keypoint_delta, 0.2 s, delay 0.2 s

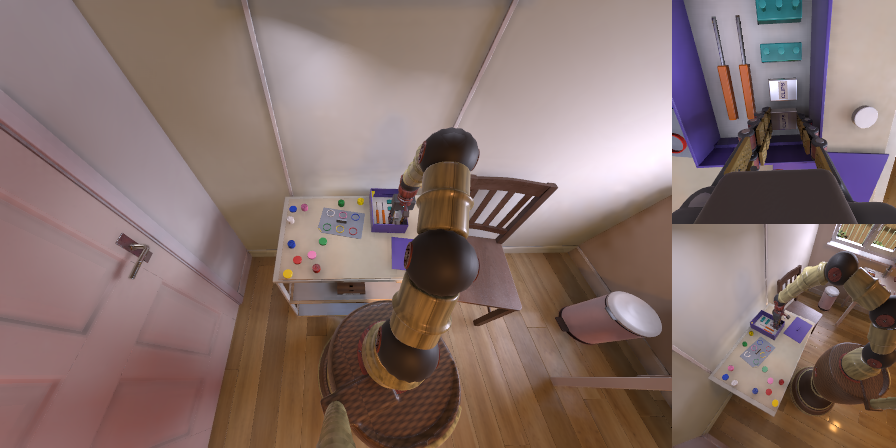R 296 906 631, 1 100 -1, 100 -1 -4, 40. Base. Camera 951, 0 83 56, 100 0 0

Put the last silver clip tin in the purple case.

R502503499483499502513500500 B500500500
